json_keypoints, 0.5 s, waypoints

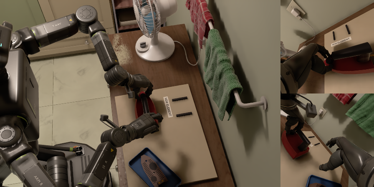R 511 -170 157, 34 18 -92, 82 43 38, 80, tips 15 -1 125, 24 94 125, 6 94 125, -10 40 66, -22 39 59. L 519 48 76, 0 0 -100, -96 -30 0, 33, tips 15 -23 124, 24 -71 125, 6 -71 125, -10 -39 64, -21 -39 58. Camera 422 -836 1343, 6 58 -82, 98 -19 -6
{"right": {"points": [470.9, -191.6, 268.3, 470.7, -191.3, 138.4, 552.1, -148.4, 176.5], "thumb": [14.9, -0.7, 124.6], "index": [23.9, 93.8, 125.5], "middle": [6.0, 93.9, 125.3], "ring": [-9.8, 39.9, 66.1], "little": [-21.7, 39.5, 59.3]}, "left": {"points": [518.9, 48.1, 196.3, 493.8, 40.0, 76.3, 544.2, 55.7, 76.3], "thumb": [15.0, -23.2, 124.4], "index": [23.7, -71.0, 125.3], "middle": [6.4, -71.1, 125.1], "ring": [-9.8, -39.5, 63.5], "little": [-21.3, -39.4, 58.4]}}

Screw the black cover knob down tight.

{"right": {"points": [470.7, -191.7, 268.7, 470.6, -191.2, 138.8, 551.9, -148.3, 177.0], "thumb": [15.0, -0.6, 124.6], "index": [23.9, 94.0, 125.4], "middle": [6.0, 94.1, 125.3], "ring": [-9.8, 39.8, 66.1], "little": [-21.6, 39.5, 59.4]}, "left": {"points": [518.8, 47.2, 194.7, 507.0, 39.6, 74.7, 529.1, 55.4, 74.6], "thumb": [15.0, -34.0, 122.5], "index": [23.8, -63.5, 124.4], "middle": [6.3, -64.2, 124.2], "ring": [-9.8, -39.9, 63.2], "little": [-21.5, -39.4, 57.6]}}
